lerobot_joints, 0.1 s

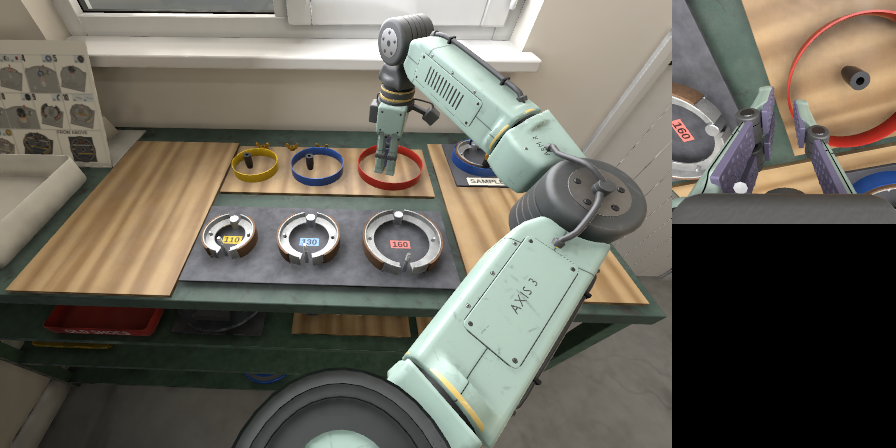R joints 51 100 -79 82 100 -103 -41, 785 -89 90, -2 0 -100, 96 -28 -2, 18. Torso joints 564. Base. Camera 235 3 492, 67 3 -74, 4 -100 0
{"j1.pos": 50.8, "j2.pos": 100.5, "j3.pos": -78.9, "j4.pos": 81.8, "j5.pos": 99.7, "j6.pos": -102.9, "j7.pos": -40.8, "grip.pos": 15, "t1.pos": 564.0, "forward.pos": 0.0, "left.pos": 0.0, "turn_left.pos": 0.0}

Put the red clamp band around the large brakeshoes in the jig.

{"j1.pos": 51.1, "j2.pos": 100.1, "j3.pos": -80.7, "j4.pos": 82.5, "j5.pos": 98.9, "j6.pos": -100.8, "j7.pos": -42.3, "grip.pos": 15, "t1.pos": 563.6, "forward.pos": 0.0, "left.pos": -0.1, "turn_left.pos": 0.0}
